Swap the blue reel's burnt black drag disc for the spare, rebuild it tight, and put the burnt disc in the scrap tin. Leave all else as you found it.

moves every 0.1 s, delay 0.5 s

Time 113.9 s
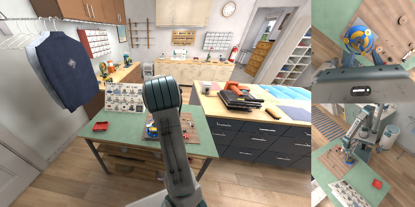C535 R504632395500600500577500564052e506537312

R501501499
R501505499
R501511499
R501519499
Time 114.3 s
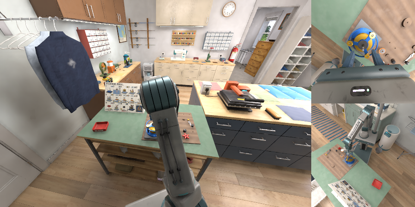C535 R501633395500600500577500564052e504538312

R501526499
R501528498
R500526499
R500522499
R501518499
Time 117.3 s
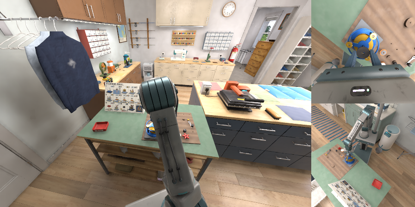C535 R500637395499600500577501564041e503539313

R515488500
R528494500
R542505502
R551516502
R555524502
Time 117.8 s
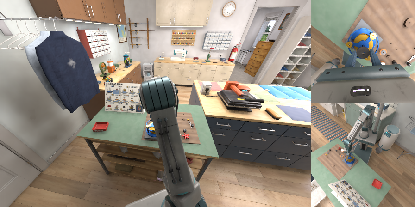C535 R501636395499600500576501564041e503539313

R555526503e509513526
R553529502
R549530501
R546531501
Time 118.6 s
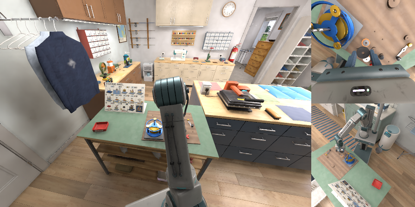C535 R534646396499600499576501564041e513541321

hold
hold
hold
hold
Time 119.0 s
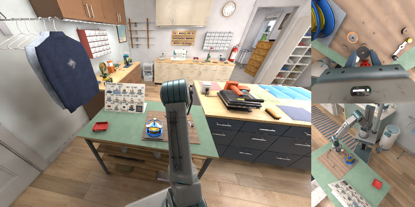C535 R548657396499600499576501564041e519546329

hold
hold
R500500499
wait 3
R500507498
R500514498
R500521498
R501524498
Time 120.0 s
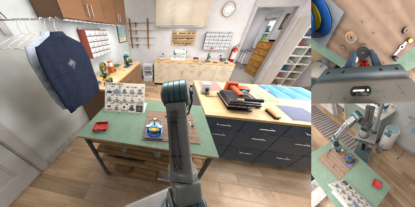C535 R548658396499600500576501564041e520547330

R501522498
R501518499
R500512499
R501507499
R501503499
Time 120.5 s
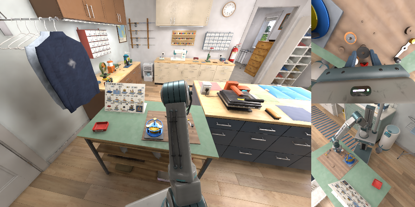C535 R548662396499600499576501565041e520549332

hold
hold
R501502499500500500514
R501502499500500500511
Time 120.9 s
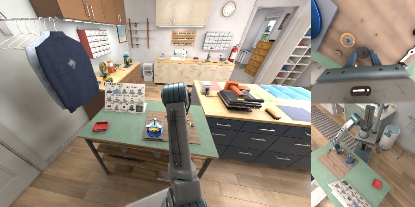C535 R548669396500600499576501565041e521552335

hold
hold
R501497499
R500491499
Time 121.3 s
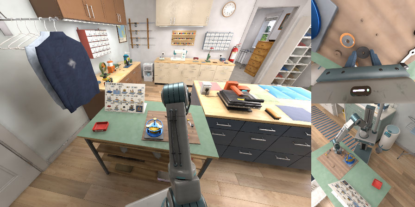C535 R548670396500600500576501565042e521552336

R496483500
R487474500
R477473501
R467481501e478498494
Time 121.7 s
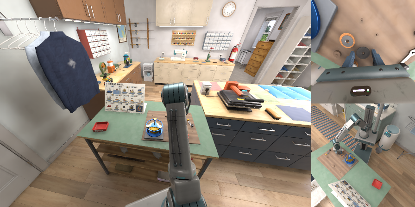C535 R548671396500600499576501565052e521552336

R468493501
R478504500
R491507500
hold
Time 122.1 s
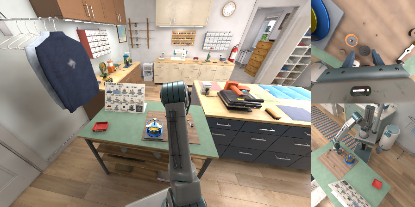C535 R546664396500600500576501564052e519549332

R500502499
hold
hold
hold
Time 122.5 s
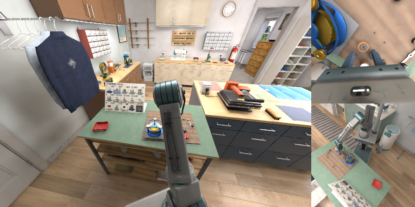C535 R535660397500600500576500565052e513547329

R501504500
R502509501
R502515501
R501518500
R501518499
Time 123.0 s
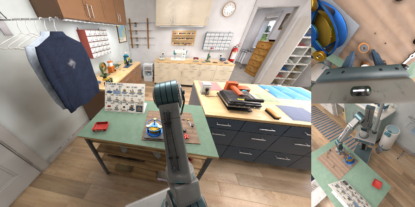C535 R534661397500600500576501564052e513547330

R501515499
R501510499
R500506498
hold
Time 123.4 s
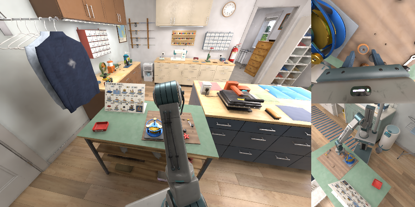C535 R534664398500600499576501564052e513549331

R501501499
R501501500500500500484
hold
hold
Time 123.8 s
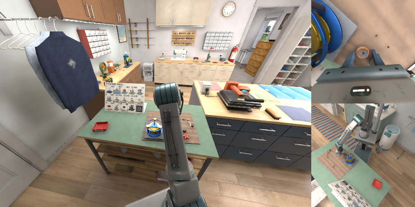C535 R534670398500600499576501565052e513552334

R501500499
hold
hold
R501494499
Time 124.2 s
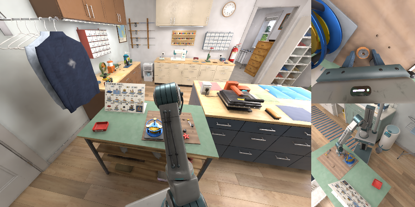C535 R534670398500600499576501565047e513552335

R501486499
R500473499
R497463499
R492454498
R486449497
R478450496e488489480
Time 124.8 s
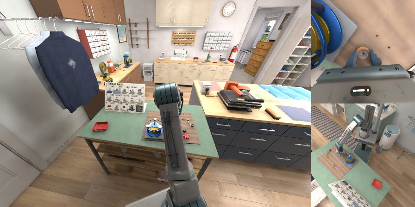C535 R534670398500600499576501565039e513552334

R469454496
R459464494
R453473494
R452485493500500500500
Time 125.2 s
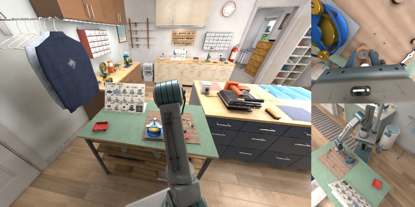C535 R533658398500600500576501564039e513545327

R455495494
R468503495
R481507497
R493506498
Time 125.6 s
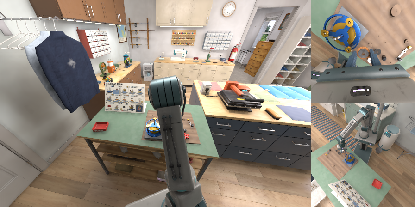C535 R523638397499600500577501564039e509539316

hold
hold
hold
R501505498
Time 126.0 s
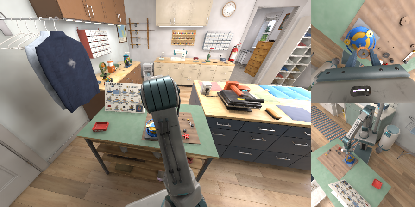C535 R504633395500600500577500564039e504538312

R501511498
R501515498
R501517498
R502518498
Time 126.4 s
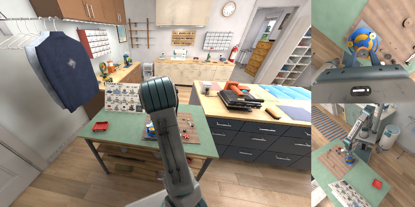C535 R500634395500600500577501564039e503538313

R502518499
R501518499
R500518498
R500516498
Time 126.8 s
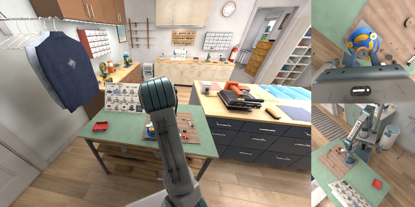C535 R500637395500600500577501564039e503539314

R501514499
R501511499
R501507499
R501503499
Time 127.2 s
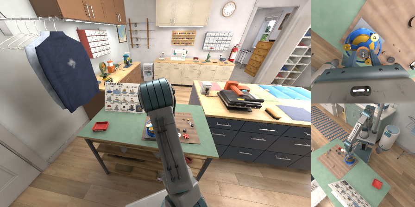C535 R501644394500600500576501564039e502541316

hold
hold
R501501499
hold
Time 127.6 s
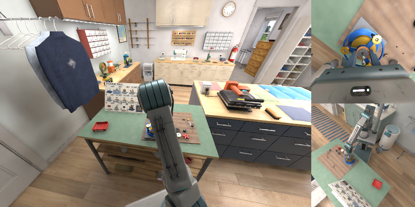C535 R500650394500600500577500564039e501543319

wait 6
R501501499500500500514
hold
hold
hold
hold
hold
R501501499
hold
R501499499
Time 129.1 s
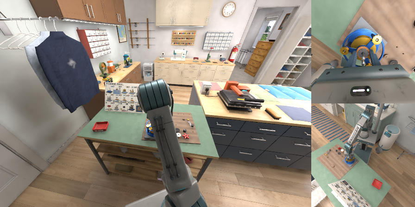C535 R500651394500600500577500564039e501543319

R501494499
R501487499
R501474499
R501464499
R502460499
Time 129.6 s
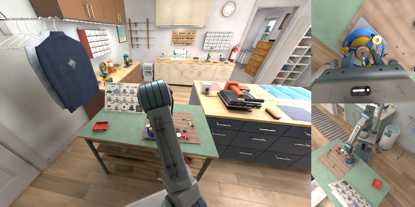C535 R500651394500600500577500564053e501543319

R507465497
R521482493
R537500489
R547515487
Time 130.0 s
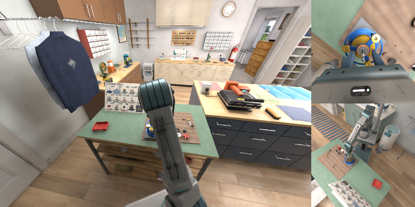C535 R501646394500600500576500564053e502541317

R550522487
R550528486
R549530485
R547532486
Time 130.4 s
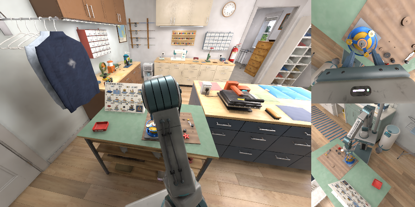C535 R504632393500600500577500564053e506537311

R545533487e508512523
R541533488
R533530489
R522524493
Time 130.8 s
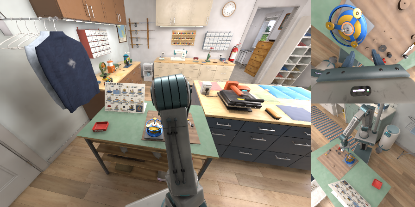C535 R523640388499600500577501564053e512536311

R512517496
R505508498
hold
hold
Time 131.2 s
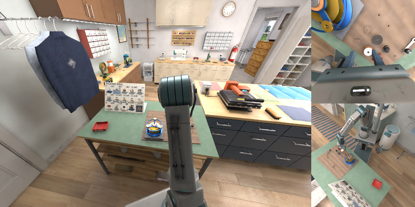C535 R541653382500600499576501564053e517538317

hold
R501508499
R501515499
R501521499
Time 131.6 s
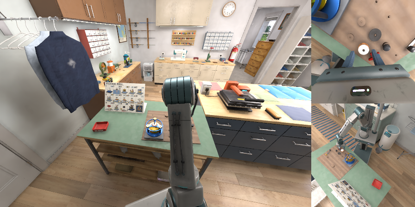C535 R547660380500600499576501564053e520541321

R500521500
R501517499
R501510499
R501505499
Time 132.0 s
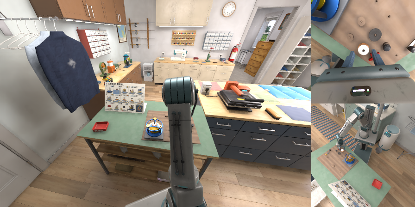C535 R547662381500600499577500564053e520541322

hold
hold
R501500499500500500483
hold
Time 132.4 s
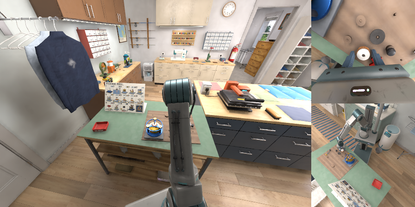C535 R547669381500600499576500564053e521544327

hold
hold
hold
hold
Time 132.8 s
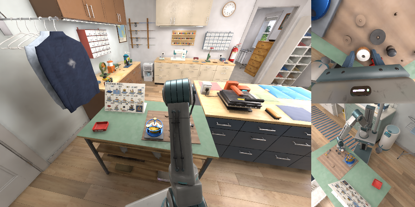C535 R547670381500600499576500564053e521545327

R500495499
R499488499
R494478501
R487471503
R476465507
R468463508
R462463509
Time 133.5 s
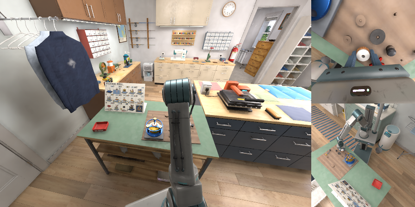C535 R547669380500600499576500564041e521544327

R461465510e481497491
R460467511e481500495
R458469511
R457471511
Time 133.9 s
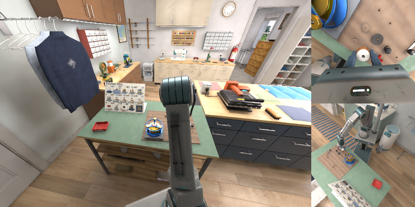C535 R540656383500600500577500564041e518540320

R456474512
R457482511
R462491510
R475501506
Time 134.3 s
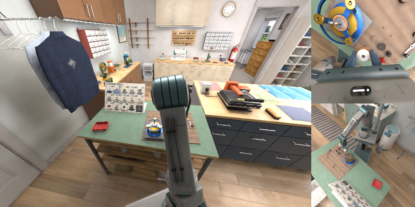C535 R526644387500600500577500564041e512536313

R488508503
R497507500
R500503499
hold
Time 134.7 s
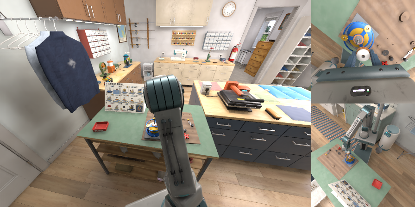C535 R506632393500600499577500564041e507536311

hold
R501505499
R501509499
R501514499
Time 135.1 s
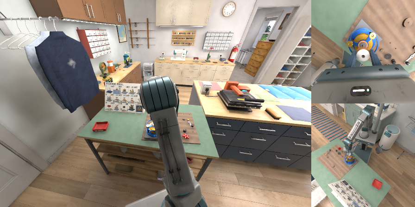C535 R500634395500600499577500564041e503538312

R501516499
R501517498
R501516498
R501516498
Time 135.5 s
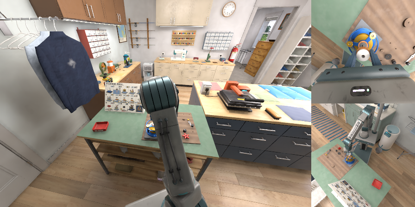C535 R500635395500600500577500564041e503538313

R501516499
R501515499
R501513499
R501509499
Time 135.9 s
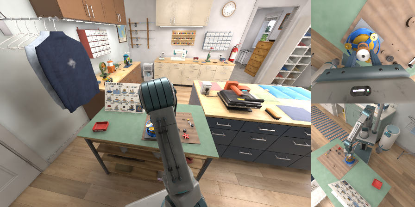C535 R500642395500600500577500564041e503540315

R501506499
hold
hold
hold
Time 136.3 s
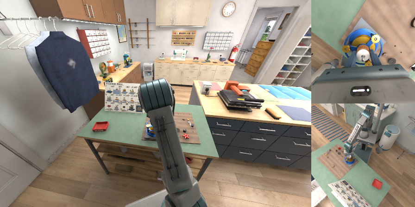C535 R500648395500600500576500564041e502542318

R501501499
hold
hold
hold
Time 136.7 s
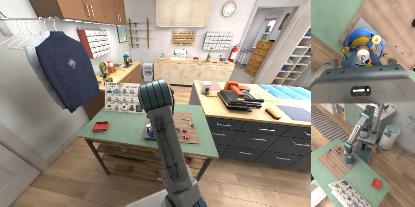C535 R500650395500600500576500564041e501542319

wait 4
R501501499500500500515
R501501499500500500511
hold
hold
R501499499
R501494499
R501487499
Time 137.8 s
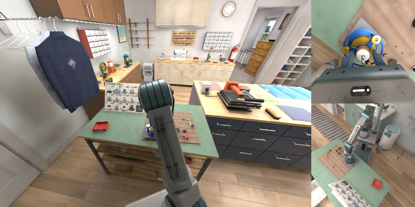C535 R501650395500600500576500564056e501542319

R501474499
R502465499
R505463498
R511472496
R526488493
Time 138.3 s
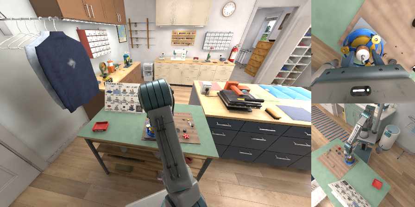C535 R501649395500600500576500564052e501542318

R541503490500499500512
R550514488
R552518488
R552521487
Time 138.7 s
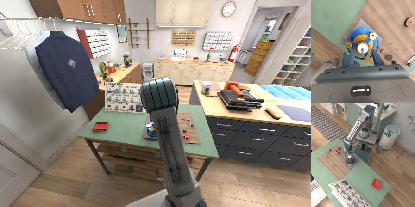C535 R501636395500600500577500564052e504538313

R551522487500499500500
R551524487
R551525487500499500500e511510520
R550526488
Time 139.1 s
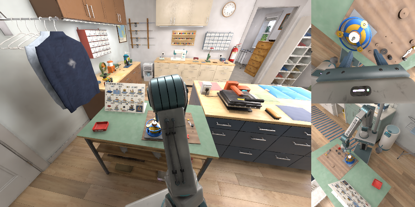C535 R512634392500600500576500565064e510536311

R548526488501499500500
R544527489
R537524490
R525519493
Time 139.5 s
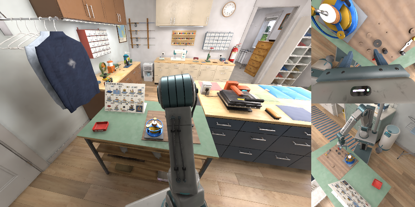C535 R533643387500600500575501566064e517536313

R514513496
R506507498
R502503499
hold
